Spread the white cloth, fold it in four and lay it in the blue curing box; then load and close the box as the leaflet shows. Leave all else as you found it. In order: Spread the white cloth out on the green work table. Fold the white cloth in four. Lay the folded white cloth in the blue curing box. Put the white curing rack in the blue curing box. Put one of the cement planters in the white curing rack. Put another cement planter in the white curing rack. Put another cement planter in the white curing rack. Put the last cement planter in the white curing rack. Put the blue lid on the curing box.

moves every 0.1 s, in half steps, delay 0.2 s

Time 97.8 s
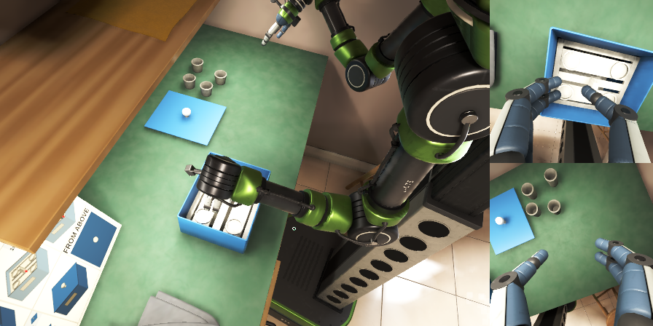C554 R542666515466592520558504581071t500455646i512544647m488543647e610647448 L497686353488599502519501598029t500524645i512477647m488477646e585650326

L446434397496478523500
L447434399496478523500
L445434399498478522500
L445436399498478522500
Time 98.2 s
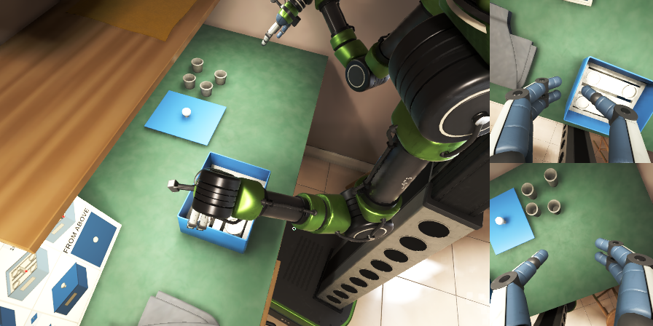C554 R542666515466592520558504581071t500455646i512544647m488543647e610647448 L487674336475597498504503600029t500524645i512477647m488477646e580650329

L447436399499478524500
L447436399501478524500
L454442410500480522500
L464454429500484516500
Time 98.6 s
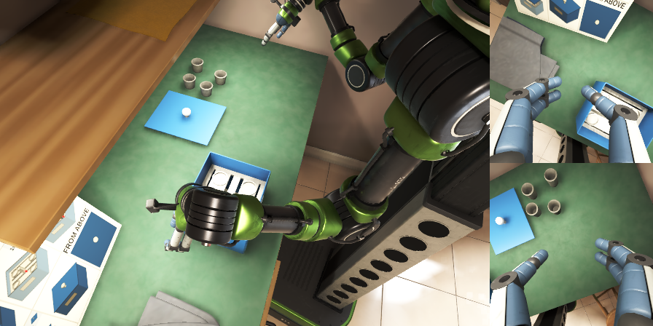C554 R542666515466592520558504581071t500455646i512544647m488543647e610647448 L477663318463593493490503599029t500524645i512477647m488477646e572651328

L477470454499490510500
L489484477
L497494492500498502500
hold
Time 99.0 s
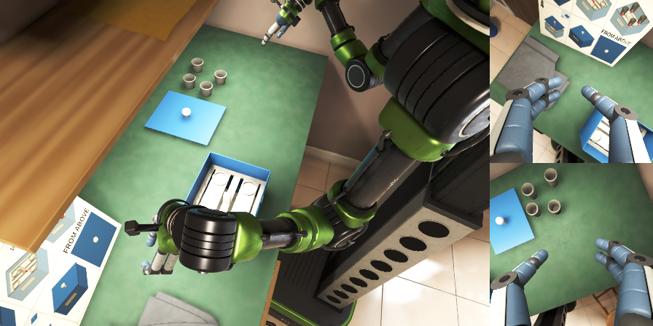C554 R542666515466592520558504581071t500455646i512544647m488543647e610647448 L469654305454588489480501598029t500524645i512477647m488477646e565650324

hold
hold
R502504500e500506500 L502506500e500506500
R502516500e500518500 L502516498e500518500
R502530500e500532500 L504530498e500532500
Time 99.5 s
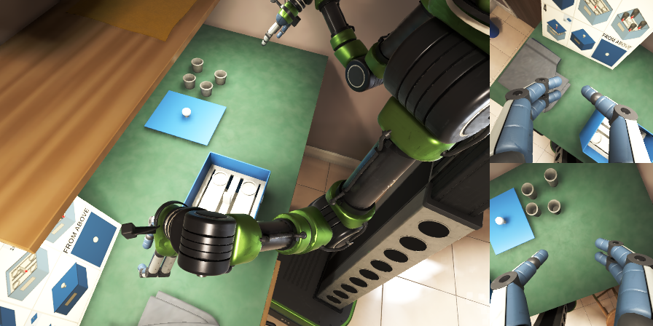C554 R542666515466592520558504581071t500455646i512544647m488543647e610647448 L469654304454588489479501598029t500524645i512477647m488477646e564650324

R502544498e500544498 L504544500e502544500
R502554498e502550498 L502556500e504550502
R502560500e502552496 L502560500e506552503
R502556500e502552498 L502556500e504550502
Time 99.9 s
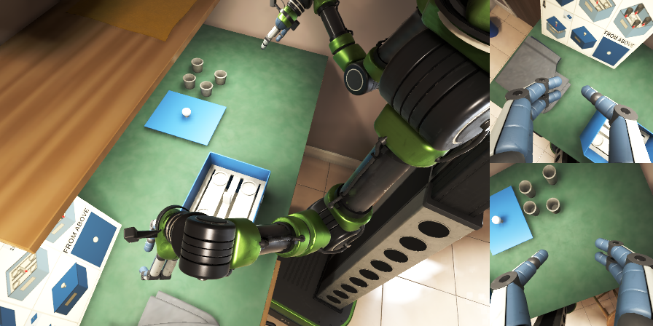C554 R542671515466592520558504581071t500455646i512544647m488543647e611652448 L469658304454588489479501598029t500524645i512477647m488477646e564655324

R502552500e500550498 L502552500e502550502
R502548500e500550500 L502550498e500550500
R502546500e500550500 L502548498e498550500
R502548500e500550500 L502548498e500550500
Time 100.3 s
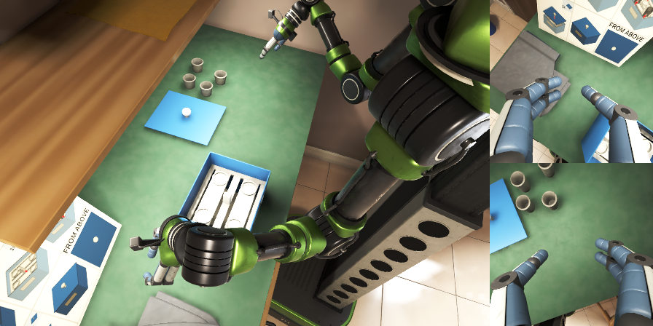C554 R542681515466592520558504581071t500455646i512544647m488543647e611661447 L469669304454588489479501598029t500524645i512477647m488477646e565664324

R502548498e500550500 L502548500e500550500
R502546498e500550500 L502546500e500550500
R502546498e500550500 L502546500e498550500
R502548500e500550500 L502548500e500550500
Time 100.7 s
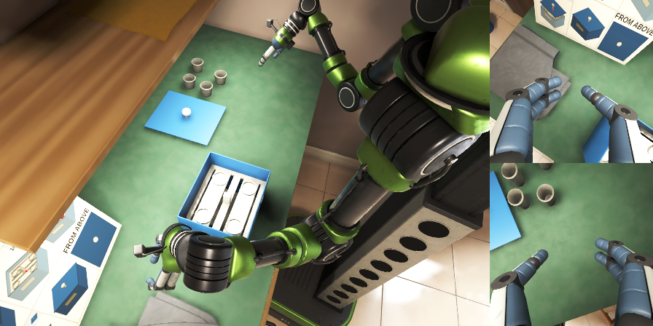C554 R542690515466592520558504581071t500455646i512544647m488543647e611669447 L469678304454588489479501598029t500524645i512477647m488477646e565673324

R500548500e500550500 L502548500e500550500
R502550500e500550500 L502550498e500550500
R502548500e500550500 L502548498e500550500
R502546500e500550500 L502546498e498550500
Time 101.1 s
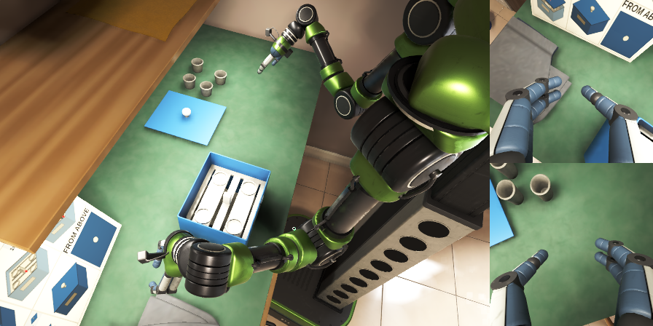C554 R542699515466592520558504581071t500455646i512544647m488543647e611678447 L469686304454588489479501598029t500524645i512477647m488477646e565681324

R502540500e498550502 L502540500e496550498
R502528500e498544504 L502530500e494544497
R502516498
hold
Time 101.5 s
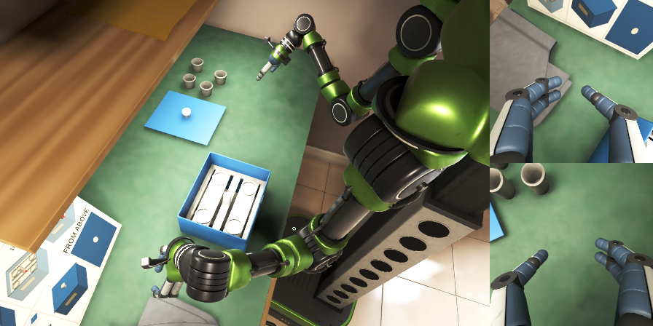C554 R542707515466592520558504581071t500455646i512544647m488543647e611687447 L469695304454588489479501598029t500524645i512477647m488477646e565690324

hold
R502500500
hold
hold
R486498502500506498500
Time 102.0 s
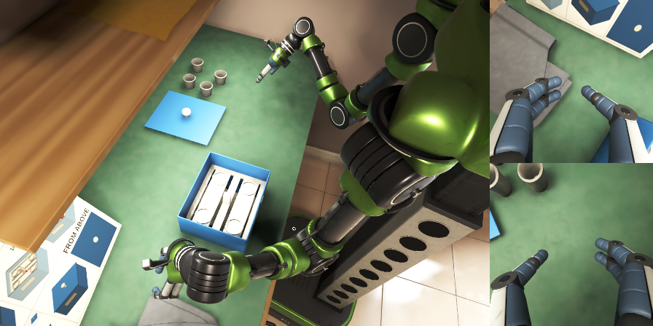C554 R542709515466592520558504581071t500455646i512544647m488543647e611690448 L469697304454588489479501598029t500524645i512477647m488477646e564694324

R468498505499512494500
R441496511499522488500
R419496515498530482500
R403492519500536480500
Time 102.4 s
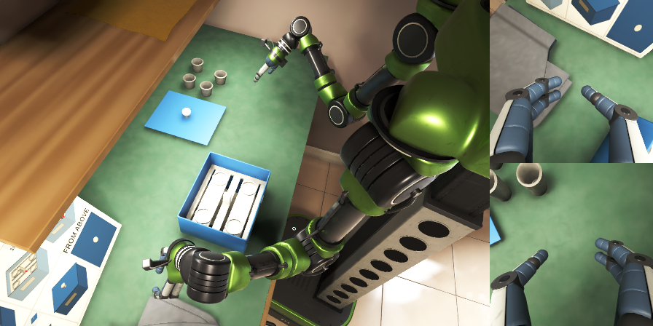C554 R538709515469593521562503579071t500455646i512544647m488543647e609690449 L469697304454588489479501598029t500524645i512477647m488477646e564694324

R397492519500538480500
R397492519502538480500
R397492517504538479500
R397492517506538481500
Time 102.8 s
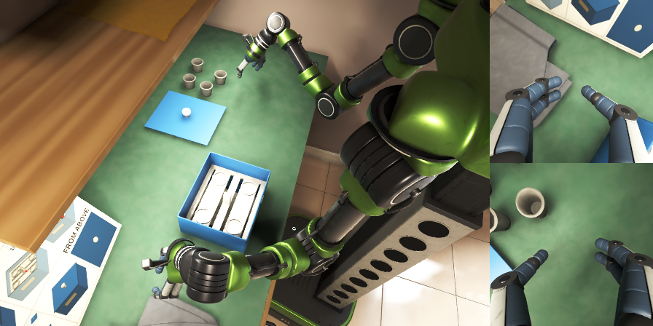C554 R522709519486596525577494564071t500455646i512544647m488543647e598686455 L469697304454588489479501598029t500524645i512477647m488477646e564694324

R399492517508538481500
R407500516508534483500
R423510514509528487500
R451520509505518493500
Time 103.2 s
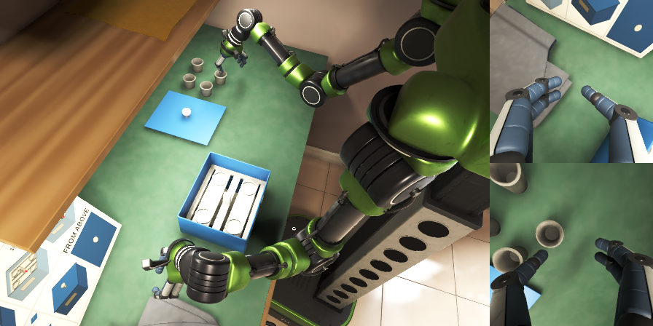C554 R504708523505596529588482544071t500455646i512544647m488543647e583677460 L469697304454588489479501598029t500524645i512477647m488477646e564694324

R478524504504508498500
R496518502
hold
L502500500
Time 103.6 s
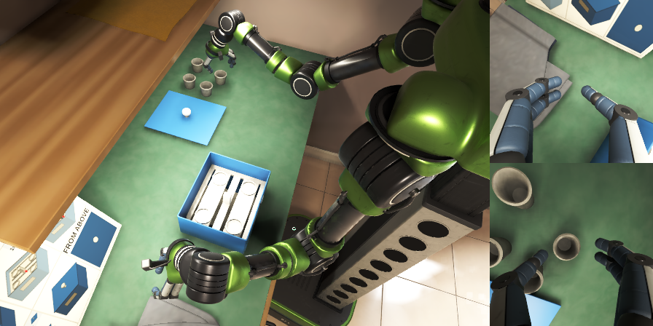C554 R496711524513594531591476534071t500455646i512544647m488543647e573670462 L469697304454588489479501598029t500524645i512477647m488477646e564694324

hold
hold
hold
hold
hold
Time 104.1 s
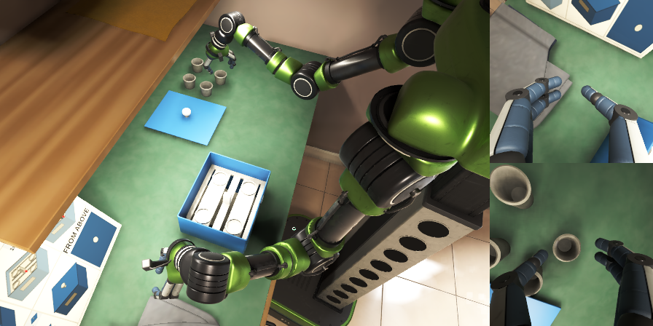C554 R496712524513594531591477534071t500455646i512544647m488543647e573670462 L469697304454588489479501598029t500524645i512477647m488477646e564694324

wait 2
R502508500
R502520500500502500500
R504540500
R502552500t500504500i500496500m500496500
R502550500t500505500i500495500m500495500
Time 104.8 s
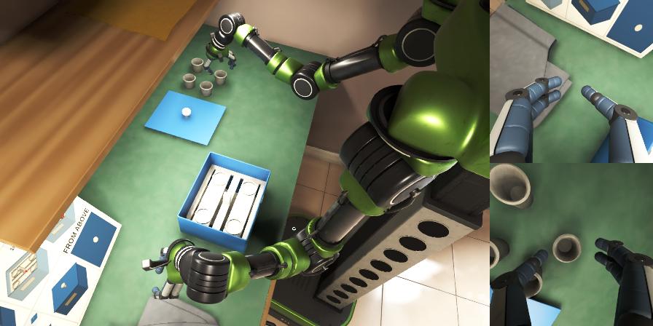C554 R496713524513594531591477534071t500455646i512544647m488543647e573671462 L469697304454588489479501598029t500524645i512477647m488477646e564694324

R500538500500500500500t500505500i500495500m500495500
R502520498t500505500i500495500m500495500
R502508498t500505500i500495500m500495500
Rt500505500i500495500m500495500
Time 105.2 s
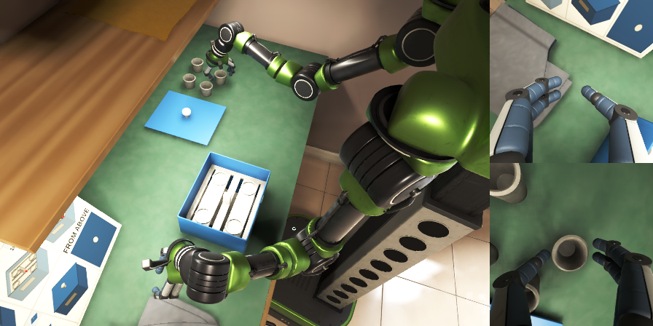C554 R496722524513594531591476533063t500459646i512540647m488539647e574671462 L469697304454588489479501598029t500524645i512477647m488477646e564694324

Rt500505500i500495500m500495500
Rt500505500i500495500m500495500
Rt500505500i500495500m500495500
Rt500500499i500495500m500495500
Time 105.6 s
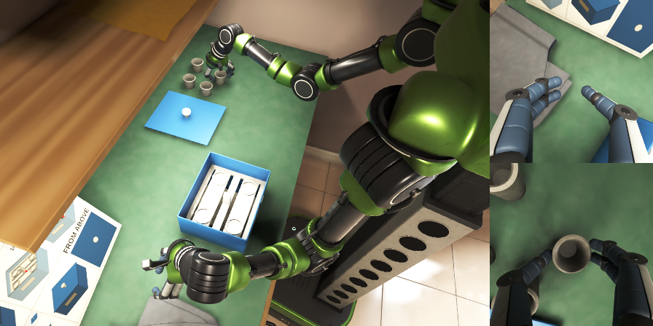C554 R496723524513594531591476534051t500465646i512534647m488534647e574671462 L469697304454588489479501598029t500524645i512477647m488477646e564694324

Rt500499500i500499500m500495500
Rt500504499i500497499m500498499
Rt500513498i500494499m500495499
Rt500519495i500489497m500491497
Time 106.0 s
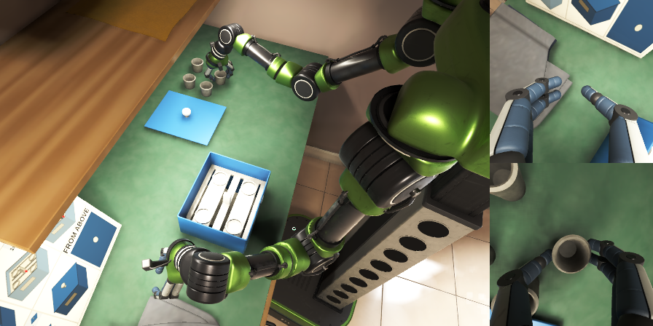C554 R496723524513594531591476533047t500466645i512531647m488528647e574671462 L469697304454588489479501598029t500524645i512477647m488477646e564694324

Rt500518495i500487497m500488497
R502490500i500486497m500487497
R502482500i500485497
R502470500
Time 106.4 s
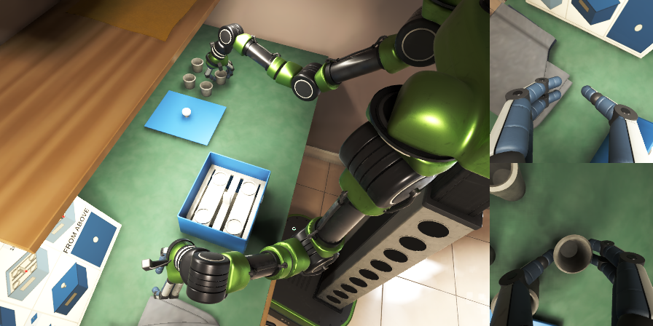C554 R496723524513594531591476534043t500470645i512531647m488529646e574671462 L469697304454588489479501598029t500524645i512477647m488477646e564694324

R502462500
R502462500
R502470500
hold
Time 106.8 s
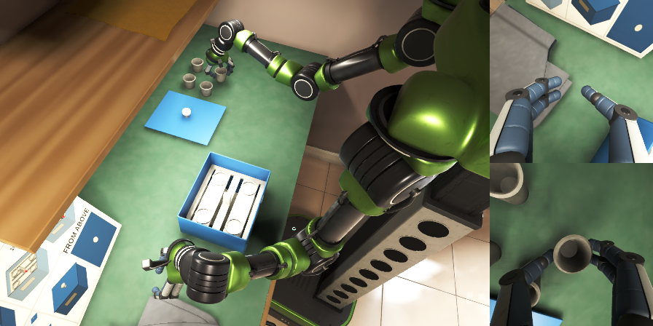C554 R496718524513594531591476533043t500470645i512531647m488529646e574671462 L469697304454588489479501598029t500524645i512477647m488477646e564694324

hold
hold
hold
R502484498
R503470492
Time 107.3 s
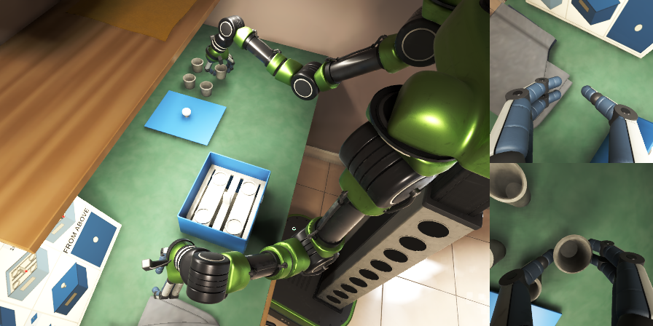C554 R496716524513594531591476533043t500470645i512531647m488529646e574671462 L469697304454588489479501598029t500524645i512477647m488477646e564694324

R510460463500498500500
R516460428500496500500
R523464397500494500500
R527468380500494500500
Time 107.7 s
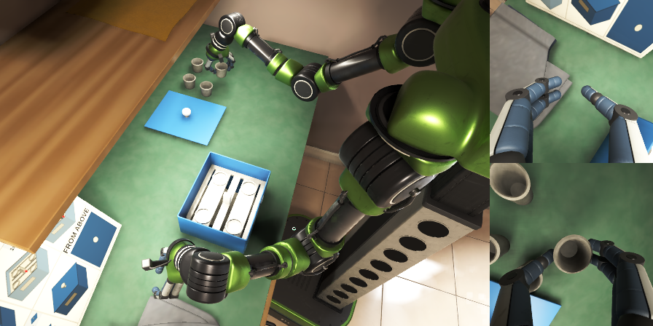C554 R496711521513594531591476534043t500470645i512531647m488529646e574671461 L469697304454588489479501598029t500524645i512477647m488477646e564694324

R528472374498494500500
R530474372498494500500
R528474370498492500500
R528474370500492498500
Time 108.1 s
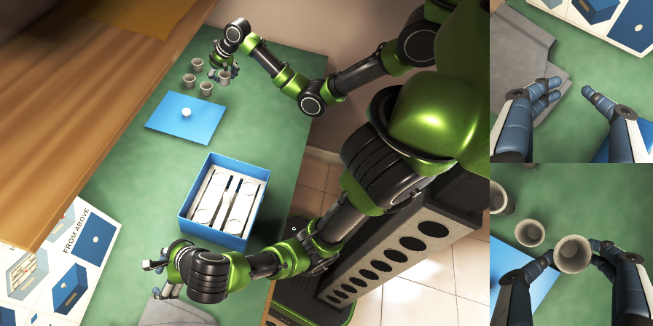C554 R501706500511594531590477538043t500470645i512531647m488529646e580679451 L469697304454588489479501598029t500524645i512477647m488477646e564694324

R528474372500492498500
R530474372498494498500
R530474372498494500500
R528474372498494500500
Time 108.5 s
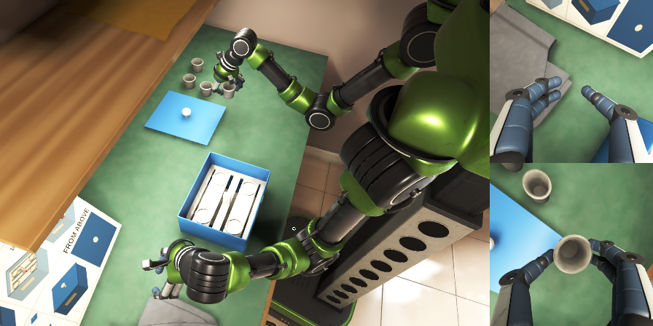C554 R505701478510594532588477542043t500470645i512531647m488529646e586685441 L469697304454588489479501598029t500524645i512477647m488477646e564694324

R528476372500492500500
R528474372500492500500
R528474372498492500500
R528474374498494500500
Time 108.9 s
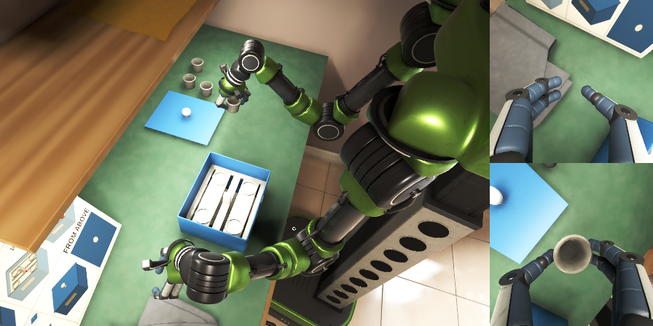C554 R510697455508594532586477546043t500470645i512531647m488529646e590688432 L469697304454588489479501598029t500524645i512477647m488477646e564694324

R528474374498494500500
R528474374500494498500
R530474374500492498500
R530474374498492500500
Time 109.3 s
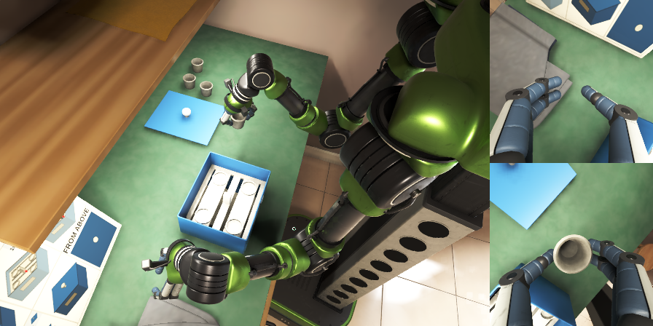C554 R514692432506595532584478550043t500470645i512531647m488529646e593689425 L469697304454588489479501598029t500524645i512477647m488477646e564694324

R528474374498492500500
R528474374498494500500
R527478378498494500500
R528486386498494500500
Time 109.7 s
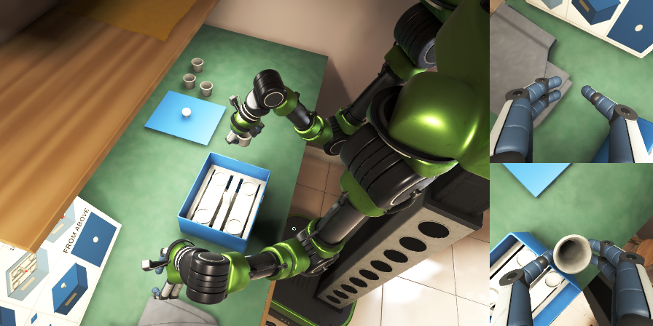C554 R519688410505594532581477554043t500470645i512531647m488529646e593689418 L469697304454588489479501598029t500524645i512477647m488477646e564694324

R524502403500494500500
R519518419500496500500
R516540440
R511558457498498500500
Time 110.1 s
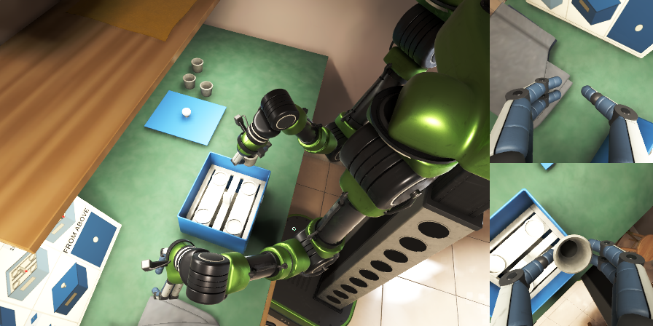C554 R523687390504594533579477556043t500470645i512531647m488529646e592688411 L469697304454588489479501598029t500524645i512477647m488477646e564694324

R507578475
R505586489
R504578498
R504558502
